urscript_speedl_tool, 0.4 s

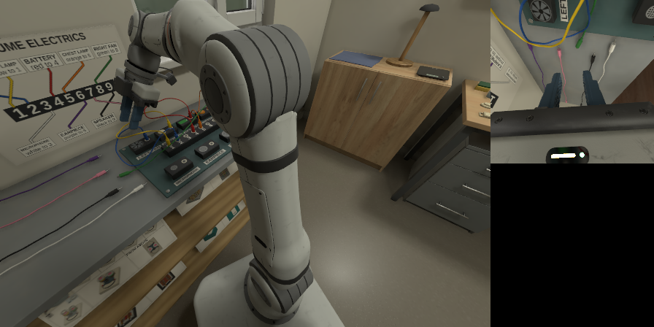R -325 272 433, -48 84 -27, 78 25 -58, 30. Base. Camera 1245, 0 71 70, 100 0 0

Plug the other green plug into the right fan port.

speedl(in_tool([0.006, 0.026, 0.180, 0.04, -0.38, 0.79]), a=5)
rq_move(185)
set_base([0.000, 0.000, 0.000])
